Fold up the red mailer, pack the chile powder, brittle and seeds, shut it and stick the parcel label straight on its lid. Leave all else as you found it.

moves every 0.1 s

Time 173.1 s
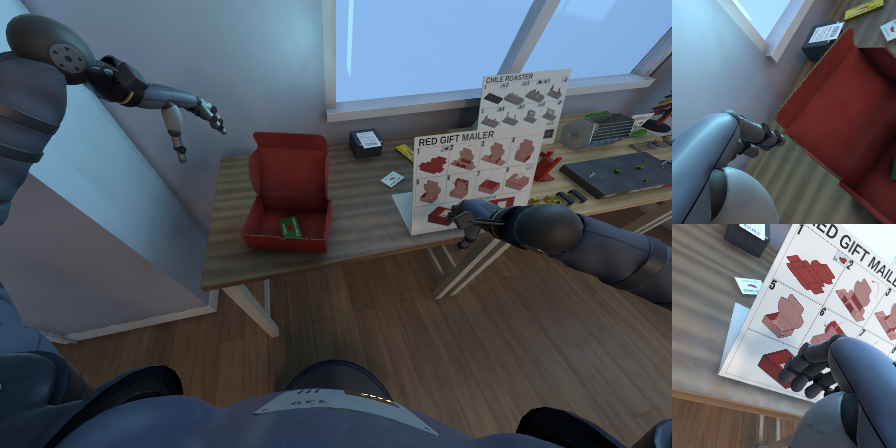C552 R571607330496599511510489599060t515510624i521585625m504585625r487585622l473587609e634560250 L425567364506600504455506411096t516513623i521398626m504393625r487393621l472395602e371559283 E505552

B511500480
R501501501 L502501502 B516500469
L503501503 B521499460
R502501501 B526499451
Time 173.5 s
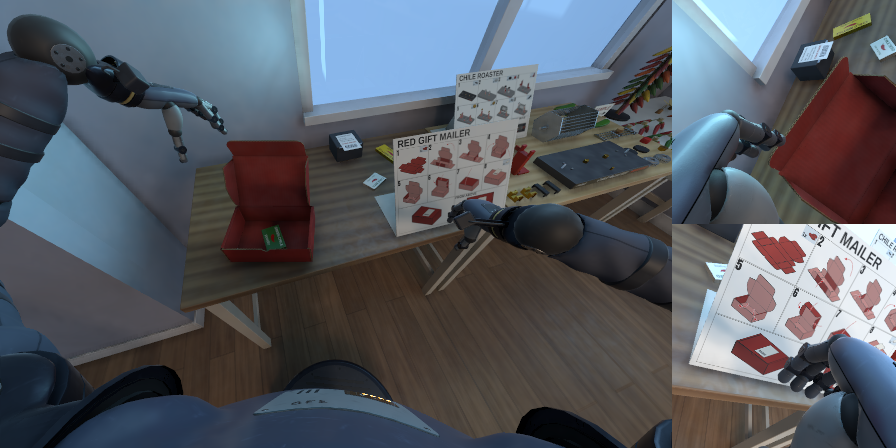C552 R571607330496599511510489599060t515510624i521585625m504585625r487585622l473587609e634560251 L425567364506600504455506411096t516513623i521398626m504393625r487393621l472395602e370559279 E505552

L502499501500501501500 B531499444
R501500500 L501500501 B535498438
B538498430
B540497426
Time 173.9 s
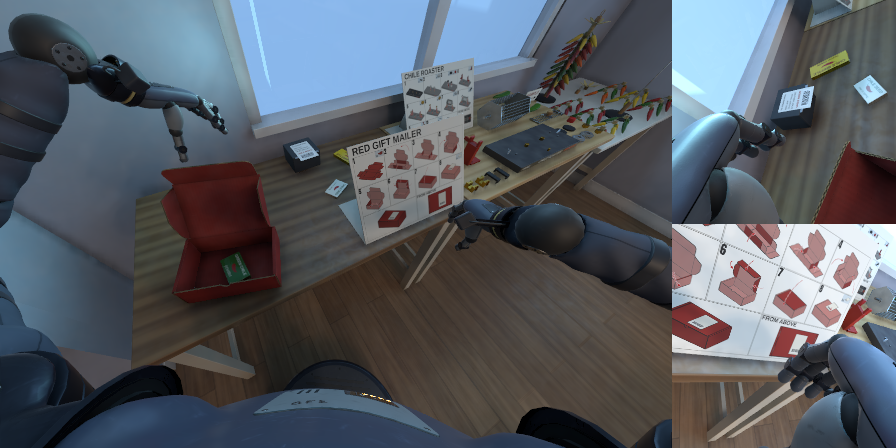C552 R572607330496599511510489599060t515510624i521585625m504585625r487585622l473587609e634560250 L425567364505600504454506412096t516513623i521398626m504393625r487393621l472395602e370559278 E505552

R502501500 B542497422
L502499500 B544497420
B544497420
R500500500 B543497420
